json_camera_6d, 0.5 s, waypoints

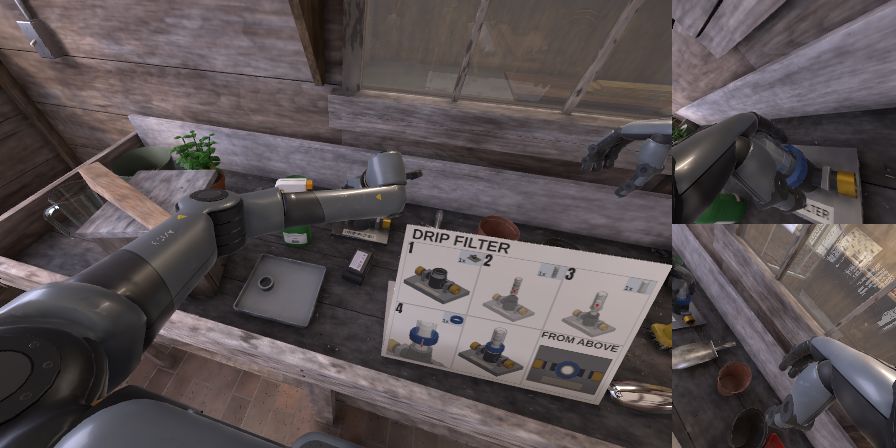R 501 -87 499, 0 67 74, -10 -73 67, 55, tips 17 11 124, 27 83 125, 6 83 125, -16 83 121. L 82 -53 783, 2 68 73, 43 65 -62, 72, tips 17 -2 123, 28 -91 125, 6 -91 125, -17 -91 121. Base. Head 16 47. Camera 629, 0 -68 -73
{"right": {"position": [0.501, -0.087, 0.499], "rotation": [-0.995, 0.073, -0.061, -0.095, -0.734, 0.672], "gripper": 0.055, "thumb": [0.017, 0.011, 0.124], "index": [0.027, 0.083, 0.125], "middle": [0.006, 0.083, 0.125], "ring": [-0.016, 0.083, 0.121]}, "left": {"position": [0.082, -0.053, 0.783], "rotation": [0.904, -0.325, 0.277, 0.427, 0.654, -0.625], "gripper": 0.072, "thumb": [0.017, -0.002, 0.123], "index": [0.028, -0.091, 0.125], "middle": [0.006, -0.091, 0.125], "ring": [-0.017, -0.091, 0.121]}, "base": [0.000, 0.000, 0.000], "head": [0.279, 0.820]}

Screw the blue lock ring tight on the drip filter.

{"right": {"position": [0.501, -0.087, 0.499], "rotation": [-0.995, 0.073, -0.062, -0.095, -0.735, 0.672], "gripper": 0.056, "thumb": [0.017, 0.011, 0.124], "index": [0.026, 0.083, 0.125], "middle": [0.006, 0.083, 0.125], "ring": [-0.016, 0.083, 0.121]}, "left": {"position": [0.081, -0.052, 0.783], "rotation": [0.534, -0.623, 0.572, 0.846, 0.385, -0.370], "gripper": 0.072, "thumb": [0.017, -0.003, 0.123], "index": [0.028, -0.091, 0.125], "middle": [0.006, -0.091, 0.125], "ring": [-0.016, -0.091, 0.121]}, "base": [0.000, 0.000, 0.000], "head": [0.279, 0.820]}
